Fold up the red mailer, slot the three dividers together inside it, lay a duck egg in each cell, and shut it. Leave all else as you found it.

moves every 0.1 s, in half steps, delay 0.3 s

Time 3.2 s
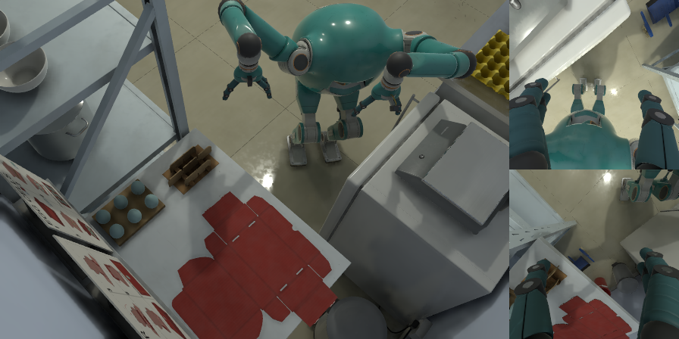C563 R506794471501600500599499514126t500425646i512574647m488574647e491767537 L614797457500600500401500486126t500575645i512426647m488426647e678766483

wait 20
R500502500 L500502500
Re496492502 Le504494500
Re494488504 Le506488498
Re494484506 Le506486498
Re494484506 Le506488498
Re492480505 L500502498e508482499
Re490478505 Le508480499
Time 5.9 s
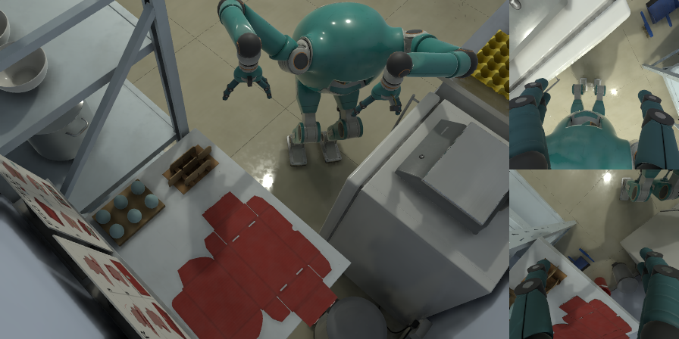C563 R506794471501600500599499514126t500425646i512574647m488574647e491766538 L614797457500600500401500486126t500575645i512426647m488426647e678765483

R502502500e489474507 Le508478499
Re491472507 Le508478499
Re491470507 Le508476499
Re492470505 Le508476499
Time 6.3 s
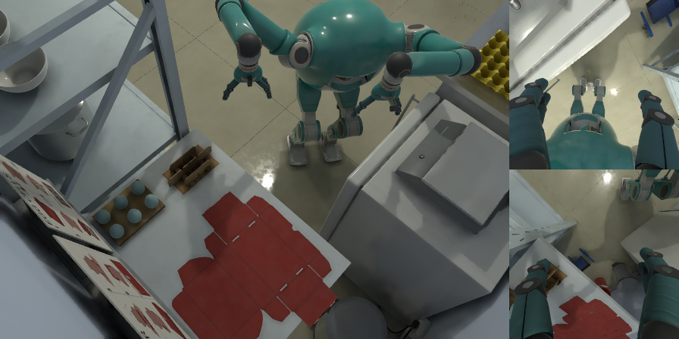C563 R506794471501600500599499514126t500425646i512574647m488574647e489762539 L614797457500600500401500486126t500575645i512426647m488426647e680761483

Re492470505 Le508474499
Re492468505 Le506474498
R502500500500498500500e492466505 Le506474500
Re492466503 Le506474500
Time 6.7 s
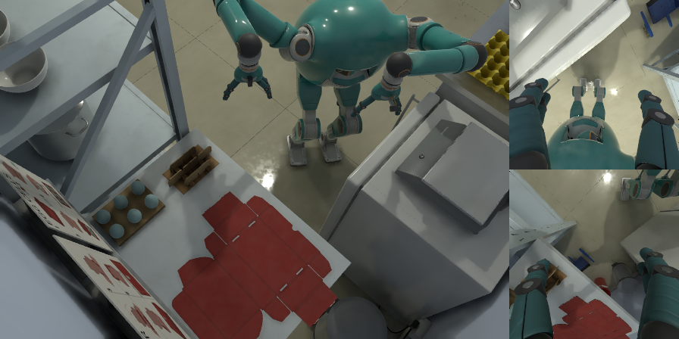C563 R506794471501600500599499513126t500425646i512574647m488574647e487755541 L614797457500600500401500486126t500575645i512426647m488426647e681756483

Re492466503 Le504472500
Re492466503 Le504472500
Re492468501 Le502474502
R500500500e492472501 Le502476502
